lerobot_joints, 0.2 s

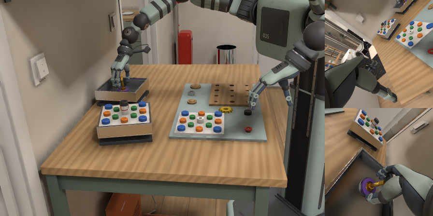R joints 115 43 30 73 12 -25 -75, 615 -325 75, 0 -1 -100, 82 57 0, 53, tips 13 6 105, 20 72 105, 5 73 105, -8 34 55. L joints 143 0 -59 124 -68 -7 -49, 415 338 183, 1 0 -100, -90 44 -1, 81, tips 13 10 103, 18 -89 104, 3 -89 105, -11 -90 102. Torso joints 735. Base. Camera 1006 1014 563, -35 -84 -40, -91 41 -5
{"right_j1.pos": 115.5, "right_j2.pos": 42.6, "right_j3.pos": 29.6, "right_j4.pos": 73.1, "right_j5.pos": 11.8, "right_j6.pos": -25.3, "right_j7.pos": -74.9, "right_grip.pos": 66, "right_thumb_x.pos": 12.5, "right_thumb_y.pos": 6.1, "right_thumb_z.pos": 104.6, "right_index_x.pos": 20.0, "right_index_y.pos": 71.6, "right_index_z.pos": 105.0, "right_middle_x.pos": 5.2, "right_middle_y.pos": 72.6, "right_middle_z.pos": 105.4, "right_ring_x.pos": -8.4, "right_ring_y.pos": 33.6, "right_ring_z.pos": 55.1, "left_j1.pos": 143.0, "left_j2.pos": -0.2, "left_j3.pos": -58.9, "left_j4.pos": 123.9, "left_j5.pos": -68.2, "left_j6.pos": -6.8, "left_j7.pos": -49.2, "left_grip.pos": 100, "left_thumb_x.pos": 12.6, "left_thumb_y.pos": 10.3, "left_thumb_z.pos": 103.3, "left_index_x.pos": 17.8, "left_index_y.pos": -89.0, "left_index_z.pos": 104.3, "left_middle_x.pos": 3.3, "left_middle_y.pos": -89.5, "left_middle_z.pos": 105.3, "left_ring_x.pos": -10.6, "left_ring_y.pos": -90.1, "left_ring_z.pos": 102.1, "t1.pos": 735.1, "forward.pos": 0.0, "left.pos": 0.0, "turn_left.pos": 0.0}

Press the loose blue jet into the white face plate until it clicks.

{"right_j1.pos": 119.5, "right_j2.pos": 42.0, "right_j3.pos": 29.3, "right_j4.pos": 76.0, "right_j5.pos": 14.1, "right_j6.pos": -25.0, "right_j7.pos": -73.3, "right_grip.pos": 60, "right_thumb_x.pos": 12.5, "right_thumb_y.pos": 9.6, "right_thumb_z.pos": 104.6, "right_index_x.pos": 20.0, "right_index_y.pos": 67.6, "right_index_z.pos": 105.0, "right_middle_x.pos": 5.2, "right_middle_y.pos": 69.1, "right_middle_z.pos": 105.4, "right_ring_x.pos": -8.4, "right_ring_y.pos": 33.8, "right_ring_z.pos": 54.7, "left_j1.pos": 142.9, "left_j2.pos": -0.1, "left_j3.pos": -58.9, "left_j4.pos": 123.8, "left_j5.pos": -68.2, "left_j6.pos": -6.8, "left_j7.pos": -49.1, "left_grip.pos": 100, "left_thumb_x.pos": 12.6, "left_thumb_y.pos": 10.3, "left_thumb_z.pos": 103.3, "left_index_x.pos": 17.8, "left_index_y.pos": -89.0, "left_index_z.pos": 104.3, "left_middle_x.pos": 3.3, "left_middle_y.pos": -89.5, "left_middle_z.pos": 105.3, "left_ring_x.pos": -10.6, "left_ring_y.pos": -90.1, "left_ring_z.pos": 102.1, "t1.pos": 735.0, "forward.pos": 0.0, "left.pos": 0.0, "turn_left.pos": 0.0}
